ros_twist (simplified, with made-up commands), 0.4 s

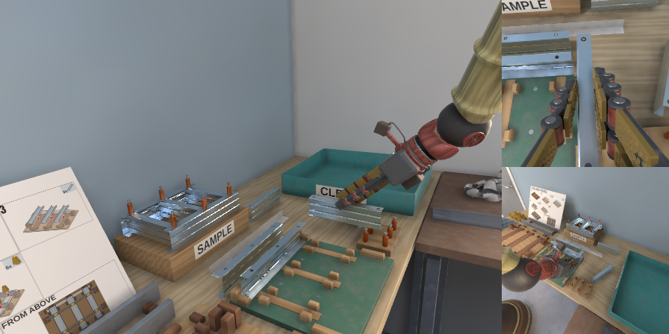R 345 -713 118, 69 -28 -67, -38 -93 0, 18. Base. Camera 378 24 431, 23 -93 -30, -97 -22 -7

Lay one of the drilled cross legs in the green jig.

twist: {linear: {x: 0.002, y: 0.097, z: -0.082}, angular: {x: 0.01, y: 0.00, z: 0.03}}
gripper: {position: 0.001}
cmd_vel: {linear: {x: 0.000, y: 0.000}, angular: {z: 0.000}}
